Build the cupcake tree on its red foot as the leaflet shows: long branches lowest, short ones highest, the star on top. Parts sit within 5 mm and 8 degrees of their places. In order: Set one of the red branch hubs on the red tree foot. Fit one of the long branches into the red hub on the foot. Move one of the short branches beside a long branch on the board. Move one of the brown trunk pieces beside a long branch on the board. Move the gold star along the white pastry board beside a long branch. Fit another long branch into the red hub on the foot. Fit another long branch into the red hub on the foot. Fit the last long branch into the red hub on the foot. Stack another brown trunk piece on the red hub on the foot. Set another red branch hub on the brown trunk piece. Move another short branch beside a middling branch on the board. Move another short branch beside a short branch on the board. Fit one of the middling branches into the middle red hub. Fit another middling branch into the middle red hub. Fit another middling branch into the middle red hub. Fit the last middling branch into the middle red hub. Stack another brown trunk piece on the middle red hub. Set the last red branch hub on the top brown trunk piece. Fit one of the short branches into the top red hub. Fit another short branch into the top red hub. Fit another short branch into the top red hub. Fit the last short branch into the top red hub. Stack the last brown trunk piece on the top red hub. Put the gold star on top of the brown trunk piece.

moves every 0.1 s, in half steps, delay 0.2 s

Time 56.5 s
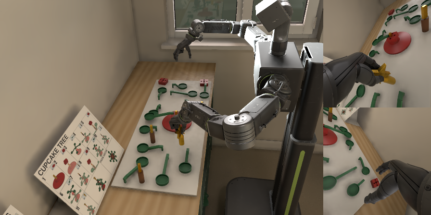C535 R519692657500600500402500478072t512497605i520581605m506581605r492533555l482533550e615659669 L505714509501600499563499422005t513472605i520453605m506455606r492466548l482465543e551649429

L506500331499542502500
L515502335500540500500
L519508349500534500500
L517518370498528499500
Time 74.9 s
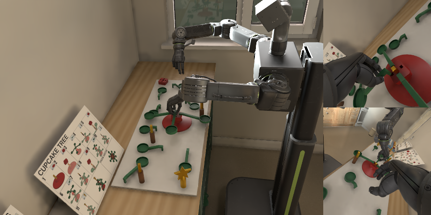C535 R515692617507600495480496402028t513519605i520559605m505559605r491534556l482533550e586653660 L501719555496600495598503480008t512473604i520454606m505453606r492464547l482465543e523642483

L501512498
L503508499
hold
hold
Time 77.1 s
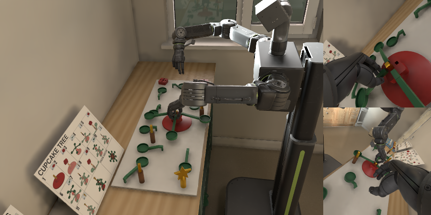C535 R515692617507600495480496402028t513519605i520559605m505559605r491534556l482533550e586653660 L501726555494600495598505480013t512476605i520451606m505451606r492464547l482465543e522648485

L503478499t500509500i500488499r500502506l500502505
L503464499t500503500
L491452495500502500500r500500503l500500503
L471452487r500500502l501500501
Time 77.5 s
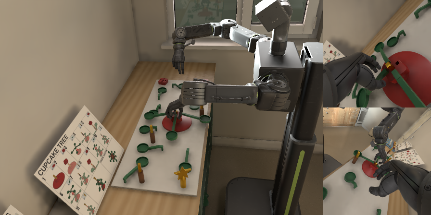C535 R515692617507600495480496402028t513519605i520559605m505559605r491534556l482533550e586653660 L500724555494600495598505480036t512486605i520437605m505438605r492466551l482467547e522645485

L433466473500504500500r500500502l501500501
L399480462503506499500l500500501e506494462
L369496451503510499500l500500501e504506461
L354506445503512499500r500500501l500500501e502518467
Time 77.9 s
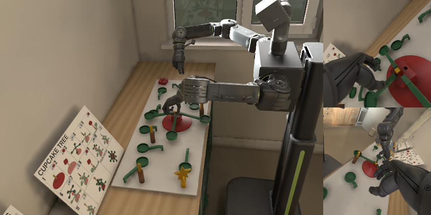C535 R515692617507600495480496402028t513519605i520559605m505559605r491534556l482533550e586653660 L496718554494600495598505479036t512485605i520437605m505436605r492466554l482467549e523642481

L345512440503512499500e499526480
L344514437503514499500
L348514428503514499500
L357516414503514499500
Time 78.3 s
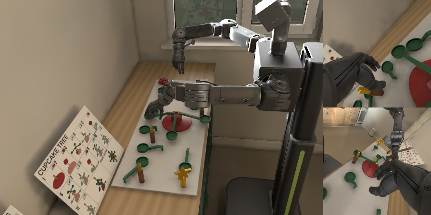C535 R515692617507600495480496402028t513519605i520559605m505559605r491534556l482533550e586653660 L473718546496600496596503473036t512485605i520437605m505436605r492466555l482467550e523644476

L379518390504514501500
L406518368504516501500
Re493500497 L444518348504516501500e513544437
L475518334503514499500e523536417
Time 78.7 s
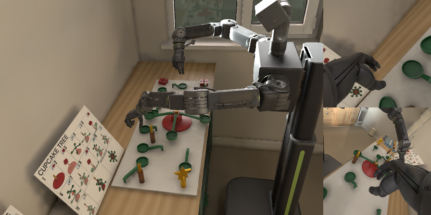C535 R515692617507600495480496402028t513519605i520559605m505559605r491534556l482533550e586653660 L449721533498600497594501465036t512485605i520437605m505436605r492466555l482467550e523651475

L498518330503514499500e533530406
L510518331501514498500e536530409
L515516337501512498500
L516514346501510498500
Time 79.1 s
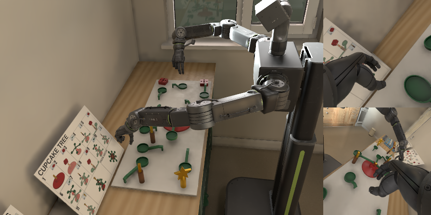C535 R515692617507600495480496402028t513519605i520559605m505559605r491534556l482533550e586654660 L442725504499600499590501456036t512485605i520437605m505436605r492466555l482467550e528659458

L515512364501508498500
L513510385501506498500
L512508412500504500500
L509506437500504500500
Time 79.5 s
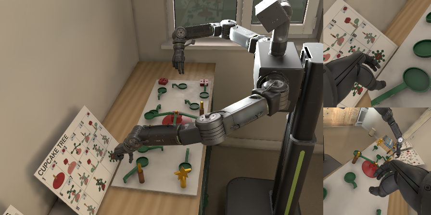C535 R515692617507600495480496402028t513519605i520559605m505559605r491534556l482533550e586654660 L444727481500600500587500451036t512485605i520437605m505436605r492466555l482467550e533662449

L508502462
hold
hold
hold
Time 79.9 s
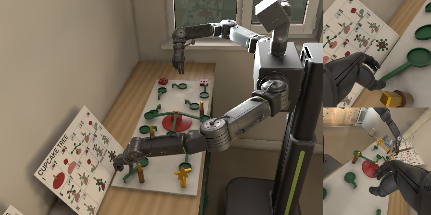C535 R515692617507600495480496402028t513519605i520559605m505559605r491534556l482533550e586654660 L445728469500600500586500449036t512485605i520437605m505436605r492466555l482467550e535665445

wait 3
L503498503
hold
L503498503
hold
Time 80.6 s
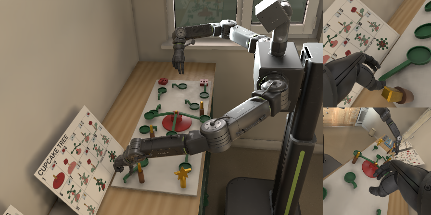C535 R515692617507600495480496402028t513519605i520559605m505559605r491534556l482533550e586654660 L445728468500600500586500449036t512485605i520437605m505436605r492466555l482467550e536665445

hold
hold
L504506501t500495500i500505500m500505500
L504516501
L504526501t500495500m500505500
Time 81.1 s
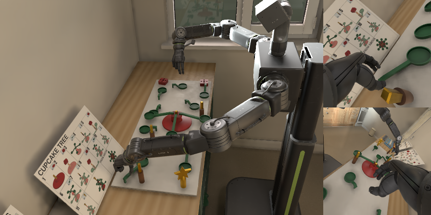C535 R515692617507600495480496402028t513519605i520559605m505559605r491534556l482533550e586654660 L445728469500600500586500449036t512485605i520437605m505436605r492466555l482467550e536665445

L502532501t500495500i500504500m501505500
L502530501t500495500i500504500m501505500
L502522501t500495500i500504500m500505500
L504512501t500495500i500505500m500505500
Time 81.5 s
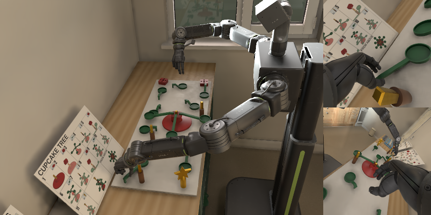C535 R515692617507600495480496402028t513519605i520559605m505559605r491534556l482533550e586654660 L445733469500600500586500449024t513479605i520442605m505443605r492466555l482467550e535667446

L504504501t500495500i500504500m500505500
Lt500495500i500505500m500505500
Lt500495500i500505500m500505500
Lt500499500i500505500m500501500
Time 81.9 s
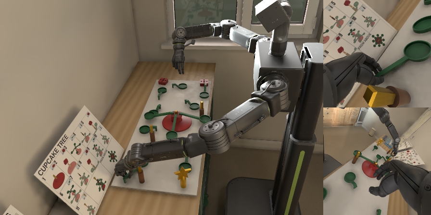C535 R515692617507600495480496402028t513519605i520559605m505559605r491534556l482533550e586654660 L445735469500600500586500449011t513473605i520448605m506449606r492466555l482467550e535669447

Lt500498499i500501500m500502499
Lt501492497i499502499m500504498r500500499
Lt501485495i499504498m499506497r500500497l500500498
Lt502483494i498507497m499508496l501500498
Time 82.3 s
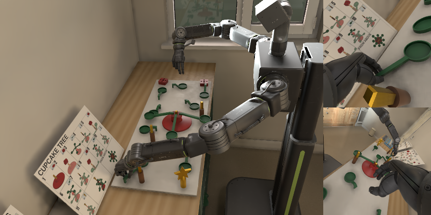C535 R515692617507600495480496402028t513519605i520559605m505559605r491534556l482533550e586654660 L445735469500600500586500449010t513473605i520450606m506450606r492466555l482467550e535669447

hold
L503486499r500500498l501499498
L503464499r500500498e497480497
L504430501500498500500r500500498l500500498e505458487
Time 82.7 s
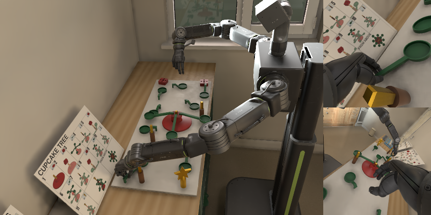C535 R515692617507600495480496402028t513519605i520559605m505559605r491534556l482533550e586654660 L445735469500600500586500449008t513471604i519451605m505451605r492466553l482467548e535669447

L505396504e504442482
L514370518503494499500t501485495m500507497r500500498l500500498
L526358540503492499500
L544370570503492499500
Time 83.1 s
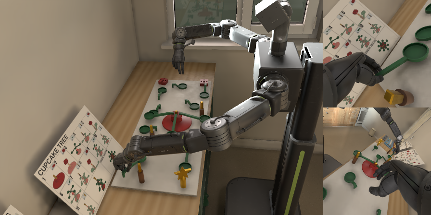C535 R515692617507600495480496402028t513519605i520559605m505559605r491534556l482533550e586654660 L445723469500600500586500449007t513470604i519450605m505451605r492466551l482467546e536663444

L561398600501490498500r500499498l500499498
L575432624503490499500e509450493
L582462640503488499500e503456503
L587480648503488497500
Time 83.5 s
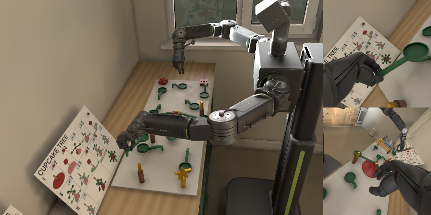C535 R515692617507600495480496402028t513519605i520559605m505559605r491534556l482533550e586654660 L452704481500600501589500454008t513470604i519450605m506451605r492466549l482466544e540652439

L588490651503488497500r499499499
L588492651503488497500
L589492649504488500500e464476555
L587492648504488500500e459472568
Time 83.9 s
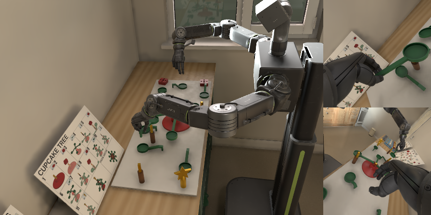C535 R515692617507600495480496402028t513519605i520559605m505559605r491534556l482533550e586654660 L466700505501600502592500461008t513470604i519450605m506451605r492465547l482465543e540646440

L587492648504488500500
L587494648505488498500
L587492648504488500500
L588496646503488499500e457482620
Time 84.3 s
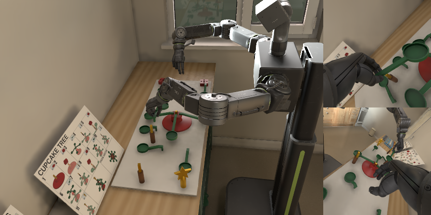C535 R515692617507600495480496402028t513519605i520559605m505559605r491534556l482533550e586654660 L480699530501600504594501467008t513470604i519450605m506451605r491465547l482465543e533642450

L588498646503488499500e463482633
L584516639503490499500e469494638
L577540630504492500500e478502637
L564564603504494500500e488510624
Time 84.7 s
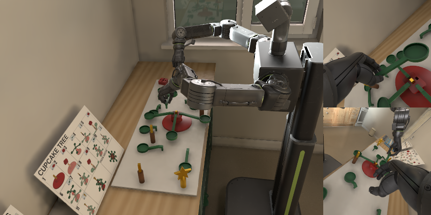C535 R515692617507600495480496402028t513519605i520559605m505559605r491534556l482533550e586654660 L494699555501600505597500474008t513470604i519450605m506451605r491465547l482465543e526638469

L544582570504494500500t500485495r500499500e492524595
L528582538
L513568516
L507546505
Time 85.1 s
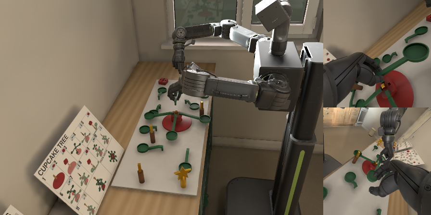C535 R515692617507600495480496402028t513519605i520559605m505559605r491534556l482533550e586654660 L504711573501600507598500479008t512470604i519450605m506451605r491464547l482465543e523641493

L503524499
hold
L503502499500498500500
hold
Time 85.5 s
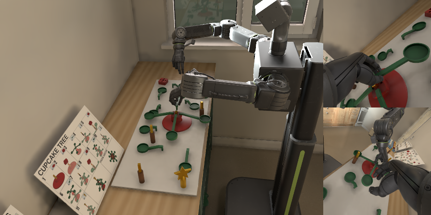C535 R515692617507600495480496402028t513519605i520559605m505559605r491534556l482533550e586654660 L505717573501600507598500479008t512470605i519450605m506451605r491464547l482465543e522645494

hold
L501504498500502500500
L503508499
L503514497
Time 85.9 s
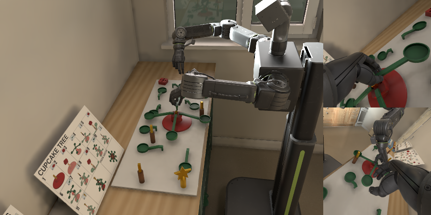C535 R515692617507600495480496402028t513519605i520559605m505559605r491534556l482533550e586654660 L505718574501600507598500479008t512470605i519450605m506451605r491464547l482465543e522645495

L503516497500502500500
L501516496
L501516498
L501512498
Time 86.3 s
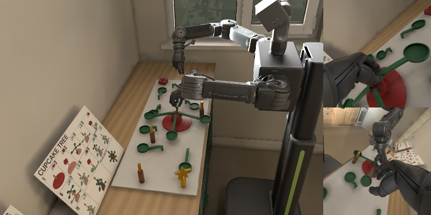C535 R515692617507600495480496402028t513519605i520559605m505559605r491534556l482533550e586654660 L505720574502600507598500478008t512470605i519450605m506451605r491464547l482465543e522647495

L503508499
L503504497
hold
hold
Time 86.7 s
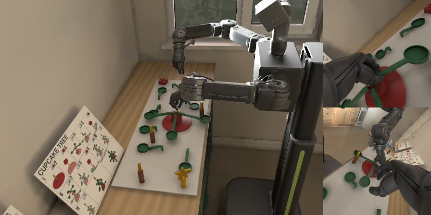C535 R515692617507600495480496402028t513519605i520559605m505559605r491534556l482533550e586654660 L505722574501600507598500478008t512470605i519450605m506451605r491464547l482465543e522648495

hold
hold
hold
L501500496
hold
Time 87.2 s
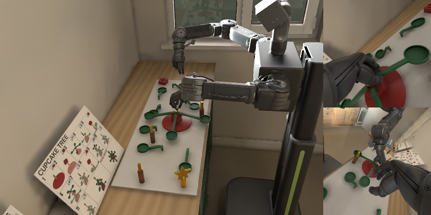C535 R515692617507600495480496402028t513519605i520559605m505559605r491534556l482533550e586654660 L505722574501600507598500478008t512470605i519450605m506451605r491464547l482465543e522648495

hold
L501498496
hold
hold
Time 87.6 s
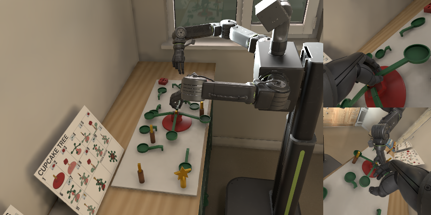C535 R515692617507600495480496402028t513519605i520559605m505559605r491534556l482533550e586654660 L505723573501600507598500478008t512470605i519450605m506451605r491464547l482465543e522648495

L501506496503500499500
L501512496505498498500
L501516496
L501514496504498500500
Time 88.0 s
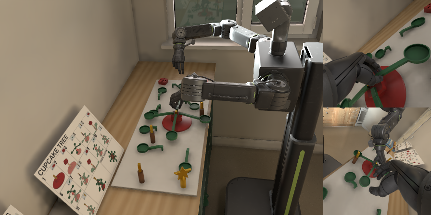C535 R515692617507600495480496402028t513519605i520559605m505559605r491534556l482533550e586654660 L505723573502600508598500478008t512470604i519450605m506451605r491464547l482465543e522649495

L501512496504500500500
L501508496
Le500500500
hold
